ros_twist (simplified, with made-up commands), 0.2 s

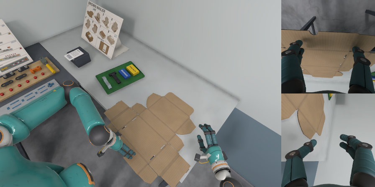R 637 -205 113, 62 74 -26, 17 20 96, 61, tips 0 -39 146, 12 39 147, -12 39 146. L 361 43 29, 31 -4 -95, 5 100 -2, 126, tips 0 75 146, 12 -74 147, -12 -74 147. Base. Camera 240 -182 759, 44 41 -80, 70 -72 2

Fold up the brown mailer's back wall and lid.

right_twist: {linear: {x: 0.077, y: 0.034, z: -0.155}, angular: {x: 0.05, y: -0.02, z: -0.04}}
right_gripper: {position: 0.061}
right_thumb: {thumb_x: 0.000, thumb_y: -0.014, thumb_z: 0.000}
right_index: {index_x: 0.000, index_y: 0.010, index_z: 0.000}
right_middle: {middle_x: 0.000, middle_y: 0.008, middle_z: 0.000}
left_twist: {linear: {x: -0.041, y: -0.013, z: -0.051}, angular: {x: 0.06, y: -0.02, z: 0.02}}
left_gripper: {position: 0.126}
left_thumb: {thumb_x: 0.000, thumb_y: 0.000, thumb_z: 0.000}
left_index: {index_x: 0.000, index_y: 0.000, index_z: 0.000}
left_middle: {middle_x: 0.000, middle_y: 0.000, middle_z: 0.000}
cmd_vel: {linear: {x: 0.000, y: 0.000}, angular: {z: 0.00}}
